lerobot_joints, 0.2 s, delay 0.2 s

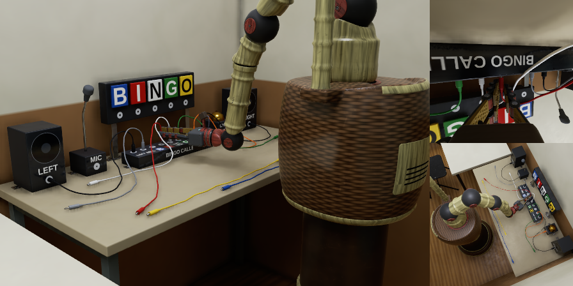R joints -1 53 79 35 155 77 5, 729 131 870, 90 44 -3, -44 90 -1, 10. Torso joints 392. Base. Camera -697 1089 1308, 73 -62 -27, -65 -76 0
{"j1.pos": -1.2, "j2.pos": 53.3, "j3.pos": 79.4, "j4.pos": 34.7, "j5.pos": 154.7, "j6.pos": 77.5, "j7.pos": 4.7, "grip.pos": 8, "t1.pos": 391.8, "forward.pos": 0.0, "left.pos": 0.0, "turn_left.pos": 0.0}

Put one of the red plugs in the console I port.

{"j1.pos": -0.3, "j2.pos": 56.4, "j3.pos": 77.8, "j4.pos": 33.2, "j5.pos": 152.2, "j6.pos": 77.6, "j7.pos": 5.3, "grip.pos": 0, "t1.pos": 391.8, "forward.pos": 0.0, "left.pos": -0.1, "turn_left.pos": 0.0}
